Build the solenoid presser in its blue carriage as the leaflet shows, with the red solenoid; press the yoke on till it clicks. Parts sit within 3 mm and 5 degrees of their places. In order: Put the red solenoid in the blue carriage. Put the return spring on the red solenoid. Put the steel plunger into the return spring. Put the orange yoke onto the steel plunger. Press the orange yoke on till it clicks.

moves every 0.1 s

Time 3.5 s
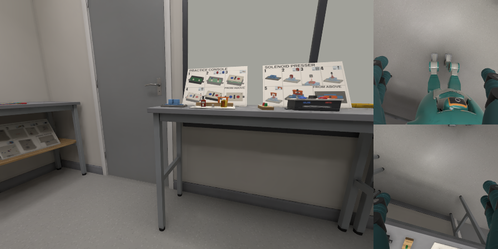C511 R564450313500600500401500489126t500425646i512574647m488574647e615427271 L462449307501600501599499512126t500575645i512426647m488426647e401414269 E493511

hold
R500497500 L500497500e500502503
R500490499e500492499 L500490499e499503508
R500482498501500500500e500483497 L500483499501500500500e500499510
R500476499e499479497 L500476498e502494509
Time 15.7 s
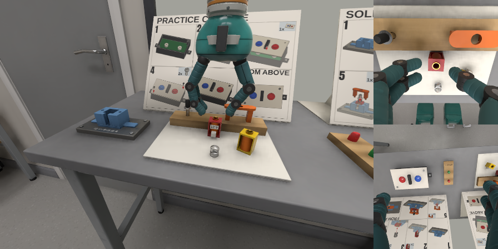C528 R594454278500600500403500525126t500425646i512574647m488574647e623430218 L517530317500600500596500472037t500527645i512473646m488473646e443464306 E514528

L500514500t500496499i500503500m500503500
L500511500t500499500i500500501m500500501
L500507500t500496499i500503500m500503500
L500505500t500501500i500501500m500501500
L501503500t500498500i500502500m500502500
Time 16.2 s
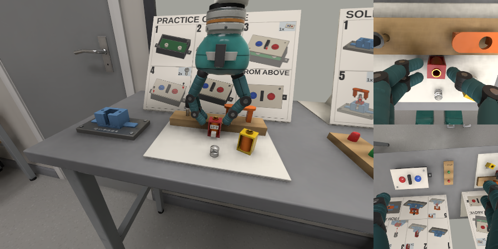C528 R594454278500600500403500525126t500425646i512574647m488574647e623430218 L517535317500600500596500472033t500525645i512475646m488475646e443467306 E514528

Lt500502501
L500500499
Lt500497501i500504500m500504500
Lt500495500i500505500m500505500
Li500505500m500505500
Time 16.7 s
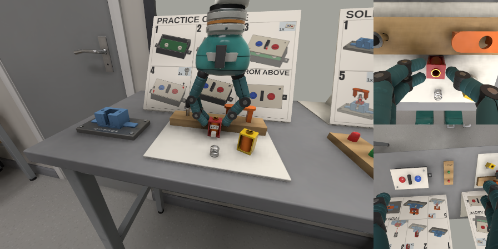C528 R594454278500600500403500525126t500425646i512574647m488574647e623430218 L517535316500600500596500472026t500522646i512479647m488479647e443467306 E514528

Lt500495500i500505500m500505500
Lt500499500i500505500m500505500
Lt500498499i500501499m500501499
Lt500495498i500503499m500503499
Lt500491497i500505498m500505498
Lt500491497i500506498m500506498
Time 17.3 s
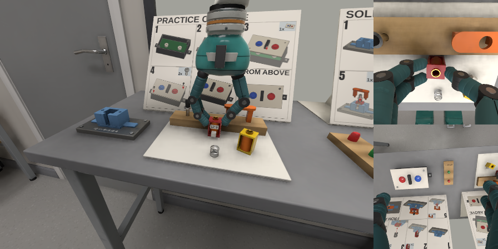C528 R594454278500600500403500525126t500425646i512574647m488574647e623430218 L517535316500600500596500472022t500520645i512481647m488481647e443467306 E514528

L500497500t500491497i500507498m500507498
L500493500
L500486500
L499482501
L496480501
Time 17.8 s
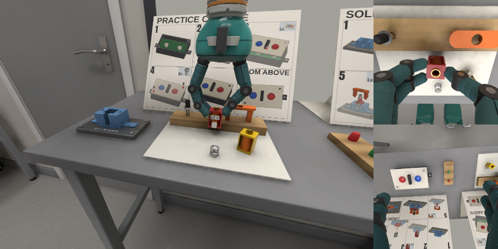C528 R594454278500600500403500525126t500425646i512574647m488574647e623430218 L517528317500600500596500472022t500520645i512481646m488481646e443464306 E514528

L490480502500500501500
L478482504
L467485506500499500500e469487497
L458491507500499500500
L454495508501499501500
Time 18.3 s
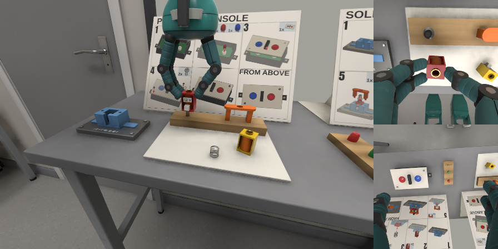C528 R594454278500600500403500525126t500425646i512574647m488574647e623430218 L500521319500600501596501473022t500520645i512481646m488481646e430458305 E514528

L453500508
L454500508500499501500
L453500508500499501500
L453499508
L454500508500499501500
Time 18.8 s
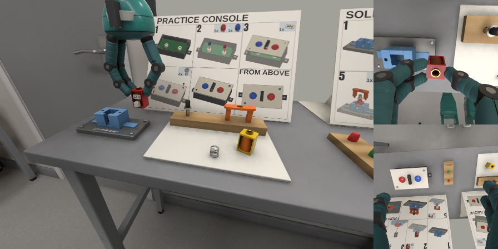C528 R594454278500600500403500525126t500425646i512574647m488574647e623430218 L474521324499600502597502474022t500520645i512481646m488481646e407457298 E514528

L456501508
L463502507501499501500e474495484
L471503505
L482504503
L490504502
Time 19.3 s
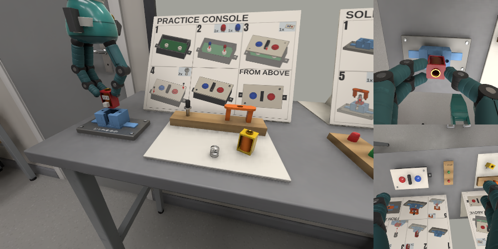C528 R594454278500600500403500525126t500425646i512574647m488574647e623430218 L458522327498600502597503475022t500520645i512481646m488481646e394456291 E514528

hold
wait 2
L500500500
hold
L500501499499499500500
L500502499
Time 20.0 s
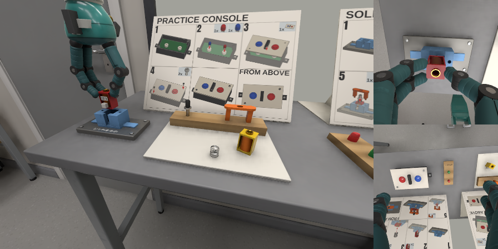C528 R594454278500600500403500525126t500425646i512574647m488574647e623430218 L458523327498600502597503476022t500520645i512481646m488481646e394456290 E514528

L500502499498499499500
hold
hold
L500501500
L500502499
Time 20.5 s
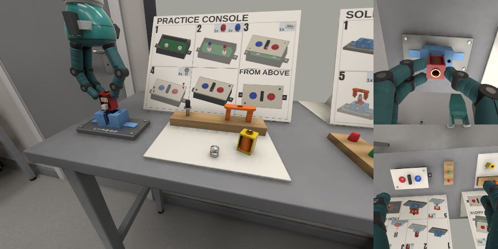C528 R594454278500600500403500525126t500425646i512574647m488574647e623430218 L458524327498600500597502477022t500520645i512481646m488481646e394456290 E514528

L500503499
L500504500
L500505500
L500505500
L500505500
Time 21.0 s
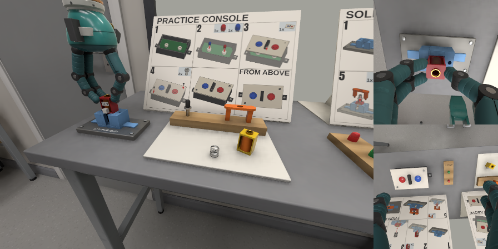C528 R594454278500600500403500525126t500425646i512574647m488574647e623430218 L458526327498600500597502477022t500520645i512481646m488481646e394458291 E514528

L500505500
L500505500
L500505500
L500505500
L500505500
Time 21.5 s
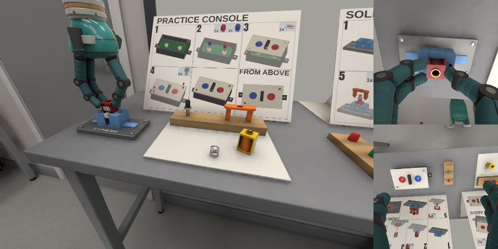C528 R594454278500600500403500525126t500425646i512574647m488574647e623430218 L458529327498600500597502477022t500520645i512481646m488481646e394459291 E514528

L500505500
L500505500
L500504500
L500503500
hold
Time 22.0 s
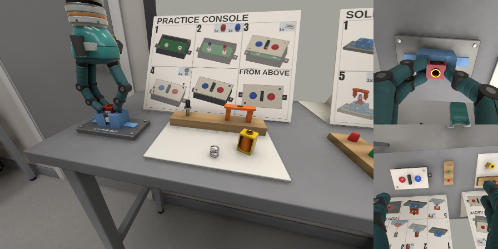C528 R594454278500600500403500525126t500425646i512574647m488574647e623430218 L458531327498600500597502477021t500520645i512481646m488481646e394460291 E514528

hold
Lt500496499i500504499m500504499
Lt500501500i500501500m500501500
Lt500502500i500498500m500498500
Lt500503500i500497500m500497500
Lt500503500i500497500m500497500
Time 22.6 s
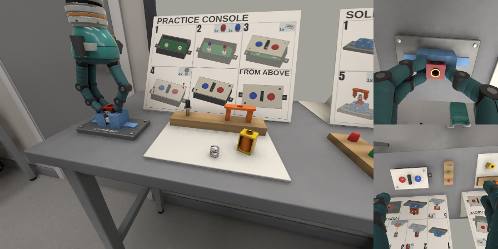C528 R594454278500600500403500525126t500425646i512574647m488574647e623430218 L458531327498600500597502477025t500521645i512479647m488479647e394460291 E514528

hold
Li500498500
hold
L500498500t500502501
L500493500
L503488499500498500500t500499500i500502500m500502500
L510487496500496500500t500495499i500505499m500505499
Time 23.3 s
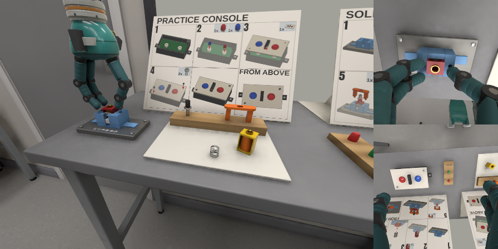C528 R594454278500600500403500525126t500425646i512574647m488574647e623430218 L458528327498600500598502478030t500524646i512477647m488477647e394459291 E514528

L519489491500491500500t500498499i500501499m500502499
L529492486500484500500t500495499i500503499m500504499
L535496484500478500500t500501500i500499500m500499500e522497513
L538498483500474500500t500501501e526497514
L539499482501472500500i500499501
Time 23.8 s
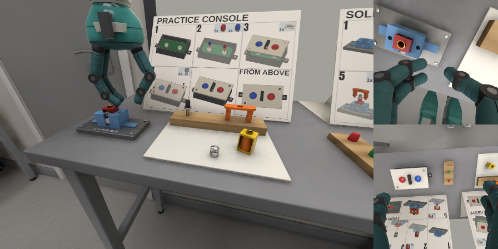C528 R594454278500600500403500525126t500425646i512574647m488574647e623430218 L474525319499600500599501511024t500521645i512480646m488480646e404457297 E514528

L539500482500471500500
L539501482500469500500
L540500482500468499500
L540500482500469499500
L539501482500470500500
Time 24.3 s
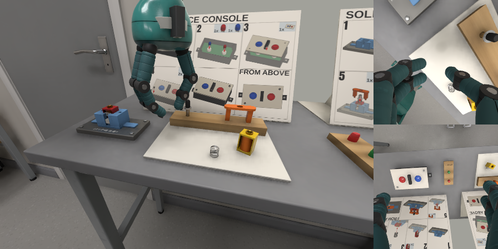C528 R594454278500600500403500525126t500425646i512574647m488574647e623430218 L496525309500600499578501563026t500522646i512479647m488480646e422458303 E514528

L537504482501470500500
L537508483501471500500e536501505
L530512486500473500500e531503503
L521517490500475500500e521507502
L512517495500480499500
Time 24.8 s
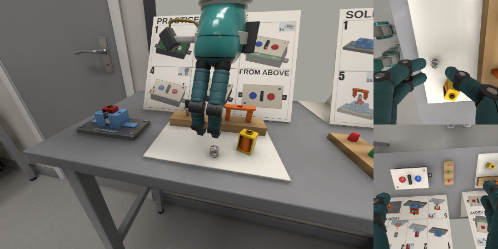C528 R594454278500600500403500525126t500425646i512574647m488574647e623430218 L513530300499600500535501594026t500522646i512479647m488480646e440460306 E514528

L504512498500488499500
L500506499500494500500
hold
hold
hold
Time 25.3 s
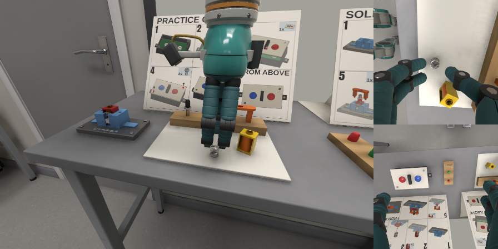C528 R594454278500600500403500525126t500425646i512574647m488574647e623430218 L514534300500600500524500597026t500522646i512479647m488480646e441462306 E514528

L500506500t500498499i500502499
L500511500t500495499i500504499m500502500
L500513500t500498499i500501499m500500501
L500512500t500496499i500503500m500502500
L500511499t500500501i500501501
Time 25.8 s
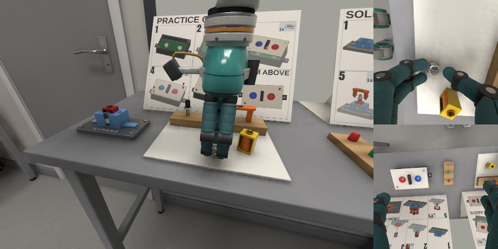C528 R594454278500600500403500525126t500425646i512574647m488574647e623430218 L514539300499600500524501597020t500518645i512481646m488481647e441465306 E514528

L500507500t500498500i500501500m500502499
L500503500t500497499i500502499m500503499
Lt500501500i500500501m500501500
Lt500497501i500503501m500503501
Li500503501m500503501
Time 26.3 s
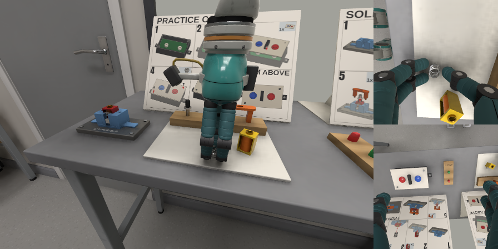C528 R594454278500600500403500525126t500425646i512574647m488574647e623430218 L514541300500600500524500597018t500517645i512482647m488483646e442466306 E514528

Lt500496501i500506500m500504501
Lt500495500i500506500m500505500
Lt500494500i500506500m500506500
Lt500497500i500506500m500506500
Lt500497499i500502499m500502499
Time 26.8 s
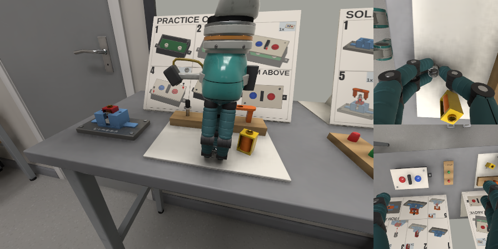C528 R594454278500600500403500525126t500425646i512574647m488574647e623430218 L514541300500600500524500597007t500513647i512489648m488488648e442466306 E514528

Lt500495497i500504498m500503498
L500500500
L500497500t500493497i500506498m500504498
L500492500t500494498m500504499
L499484501
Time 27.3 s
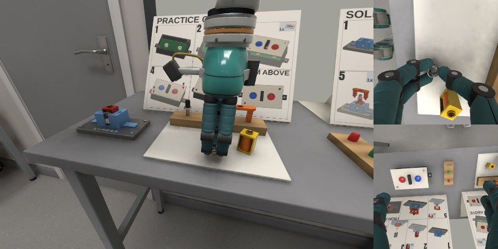C528 R594454278500600500403500525126t500425646i512574647m488574647e623430218 L514538300500600500524500597006t500511645i512489647m488489647e441465306 E514528

L496477502
L486472507
L475470513
L464478518499500500500
L456488522
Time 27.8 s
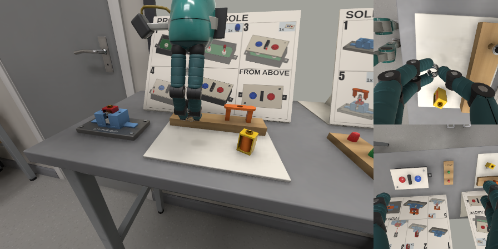C528 R594454278500600500403500525126t500425646i512574647m488574647e623430218 L501525306500600499524501597005t500511646i512488647m488490647e430458305 E514528

L452496523499500500500
L451499523499500500500e457496487
L452500523e460495485
L452500523499500501500
L453501523498500501500
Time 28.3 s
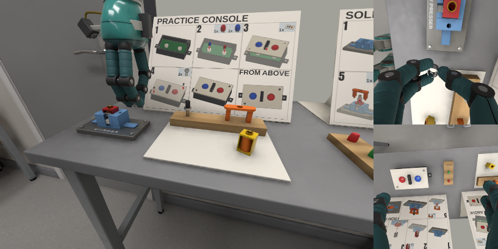C528 R594454278500600500403500525126t500425646i512574647m488574647e623430218 L475524319500600497524503597005t500511645i512488647m488490646e406456298 E514528

L455501523t500496499m500501500
L462502519
L470503514
L482504509500500500500
L490504506
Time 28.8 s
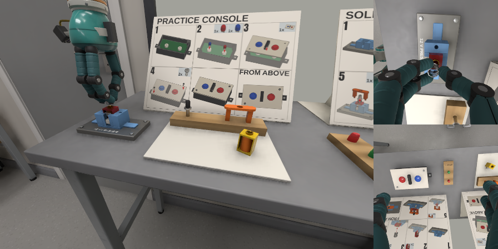C528 R594454278500600500403500525126t500425646i512574647m488574647e623430218 L459526328500600496524504597006t500512646i512489647m488489647e395457291 E514528

hold
L499501500
hold
L500500500
hold
L500502500500500501500t500495498
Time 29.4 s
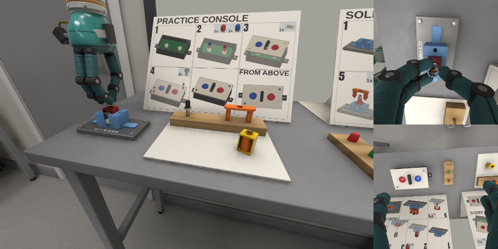C528 R594454278500600500403500525126t500425646i512574647m488574647e623430218 L458526328500600496524504597006t500512646i512489647m488489647e395457291 E514528

L500503500
L500503500500500501500
L500503500
L500504500
L500503500
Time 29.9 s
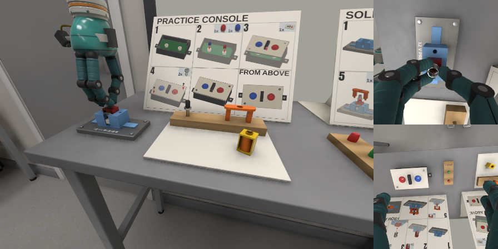C528 R594454278500600500403500525126t500425646i512574647m488574647e623430218 L458528328499600496524504597005t500512646i512489647m488489647e395458292 E514528

Lt500495498i500506497m500502499
hold
L501502500
hold
hold
